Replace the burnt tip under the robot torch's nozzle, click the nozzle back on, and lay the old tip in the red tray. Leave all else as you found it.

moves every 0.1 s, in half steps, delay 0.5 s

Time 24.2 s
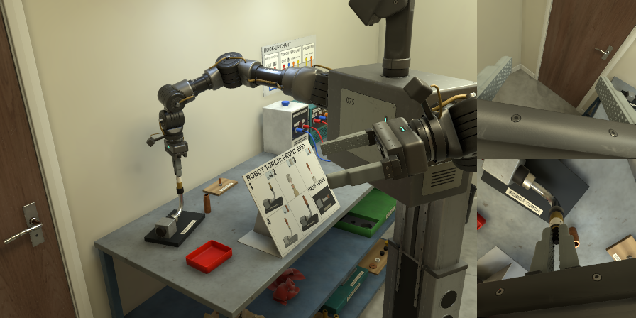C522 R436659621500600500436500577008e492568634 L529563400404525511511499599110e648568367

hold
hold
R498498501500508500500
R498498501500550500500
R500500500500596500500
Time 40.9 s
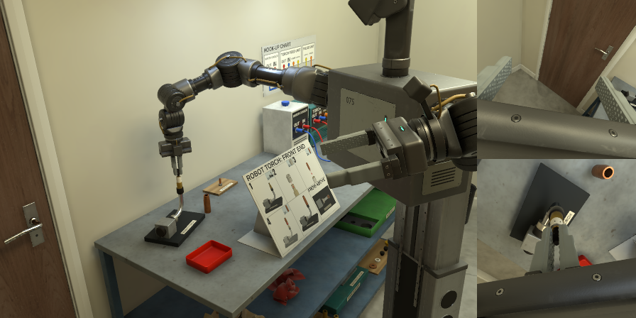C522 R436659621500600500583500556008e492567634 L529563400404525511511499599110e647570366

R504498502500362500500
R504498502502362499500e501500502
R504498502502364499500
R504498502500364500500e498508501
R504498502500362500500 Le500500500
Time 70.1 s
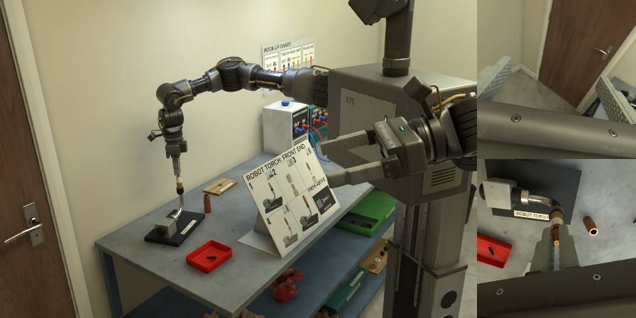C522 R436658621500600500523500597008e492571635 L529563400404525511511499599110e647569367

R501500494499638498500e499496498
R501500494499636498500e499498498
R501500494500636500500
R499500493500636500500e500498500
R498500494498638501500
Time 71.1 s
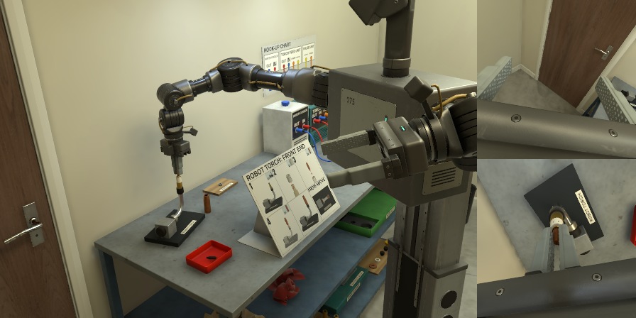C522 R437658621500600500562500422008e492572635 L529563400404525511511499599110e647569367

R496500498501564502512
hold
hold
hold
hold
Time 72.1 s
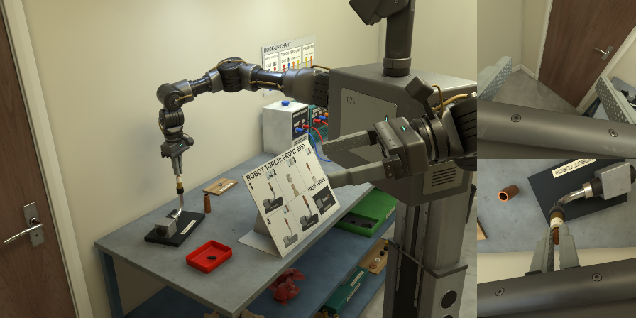C522 R436658620500600500452500412020e492572635 L529563400404525511511499599110e648568367

R500500500500366500500
R500498500500364500500
R500500500500364500500
R500500500500364500500
R501500502500364500500
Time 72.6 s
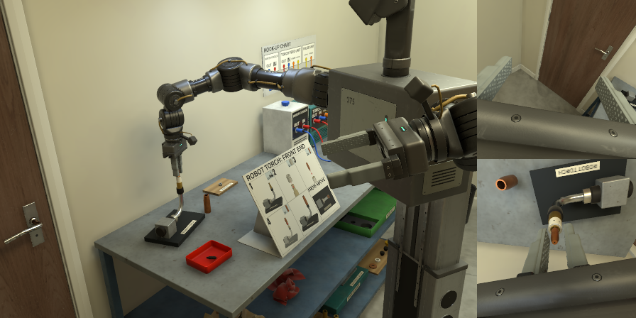C522 R436659620500600500490500400020e492571635 L529563400404525511511499599110e647569367

R500500500500364500500
R500500500500364500500e500498500
R502500499500364500500
R500500500500364500500e502502503
R500500500501364502500
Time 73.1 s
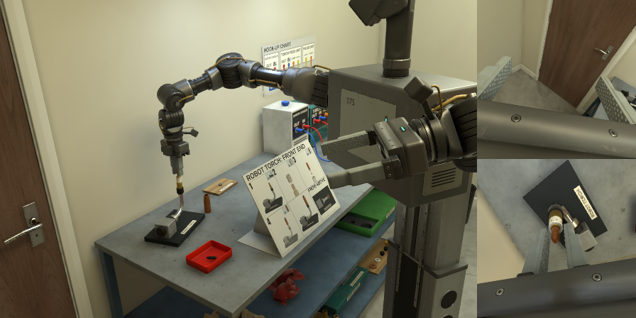C522 R436659620500600500585500448020e492567634 L529563400404525511511499599110e647569367

R500500500500362500500e501504502
R500498500500362500500 Le503496500
R500500500500364500500e502502503
R500500500500364500500 Le504494502
R501502502500362500500e501510504
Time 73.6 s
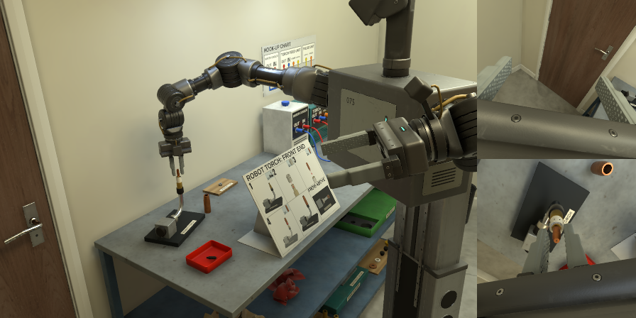C522 R436659620500600500585500553020e492567633 L529564400404525511511499599110e647569367

R500498500500362500500 Le504494502
R501500502500362500500
R500500500500362500500e500500500
R499498498500362500500
R500500500500362500500
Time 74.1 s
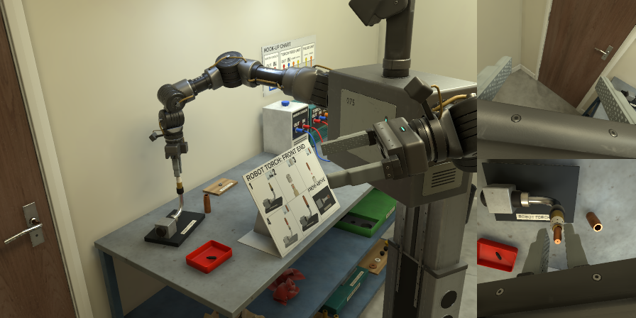C522 R436658620500600500489500599020e492567633 L529563400404525511511499599110e647569367

R500500500500364500500
R500498500500390500480
R500500500499438498500
hold
R500500500500498500500
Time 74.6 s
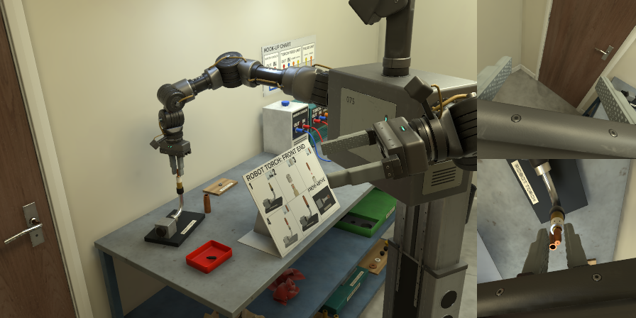C522 R436659620500600500406500533020e492567633 L529563400404525511511499599110e647568367

hold
hold
hold
hold
R500500500500550500500
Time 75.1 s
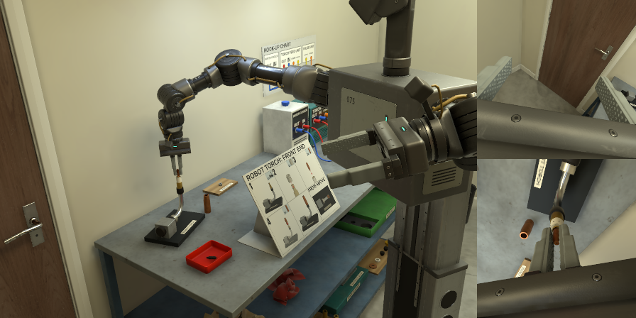C522 R436658620500600500401500484008e491565633 L529563400404525511511499599110e648568367

R500500500500600500500
R500500500500632500500
R500500500500634500500
R500500500500638500500
R502500499500636500500
R502500499500638500500
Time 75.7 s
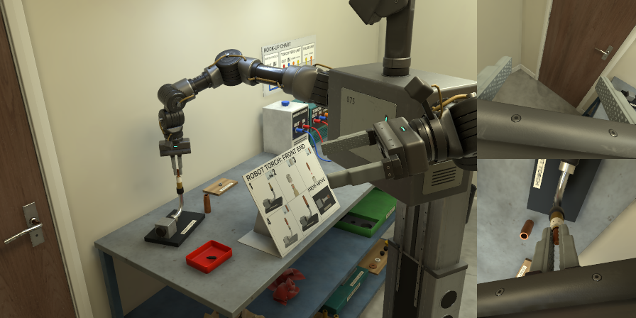C522 R436658620500600500400500502008e492566633 L529563400404525511511499599110e648568367

R503500498500636500500
R503500498500636500500e501504502
R503500498500636500500
R503500498500636500500e499494496
R503500495500636500500 Le499504498
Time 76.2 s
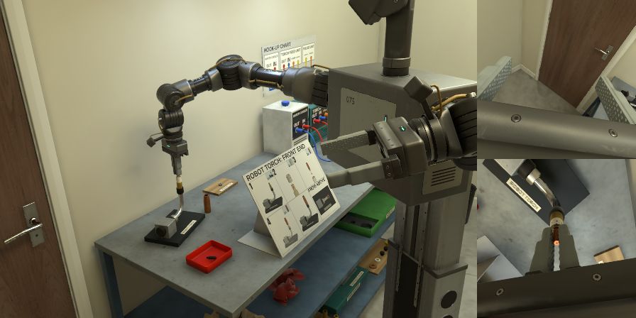C522 R436658620500600500457500590008e492571635 L529563400404525511511499599110e648568367

R503500495500636500500
R503500495499638498500e499500498
R502500493499636498500
R501500494500636500500e499496498
R501500494500634500500
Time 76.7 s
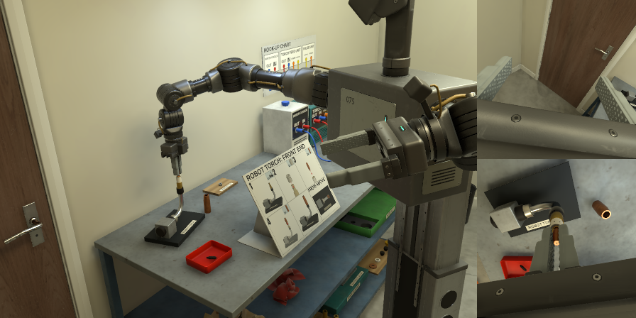C522 R436659621500600500563500578008e492571635 L529563400404525511511499599110e646570366

R501500494500636500500e500498500
R499500493498638501500e501498502
R498500494498636501500
R498500494498636501500e499498496
R496500495498634501500 Le494504499
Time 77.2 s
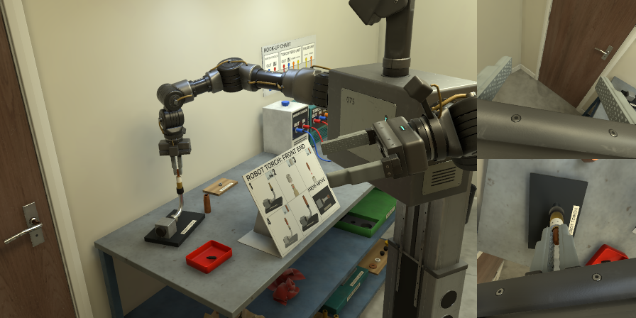C522 R436659621500600501597500478008e492572635 L529563400404525511511499599110e647569367

R496500495500634500500e500496500
R498500497500628500514
R498500497501588502512
hold
hold
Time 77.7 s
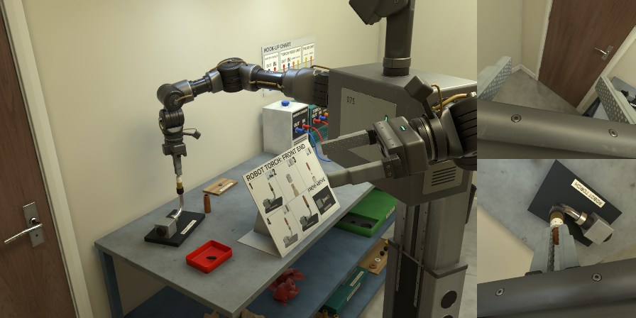C522 R437659621500600500522500402008e492571635 L529563400404525511511499599110e646570366

R500500500500492500500
R500500500500450500500e500490500
R500500500500404500500
R500500500500372500500
R500500500499362498500e498480494
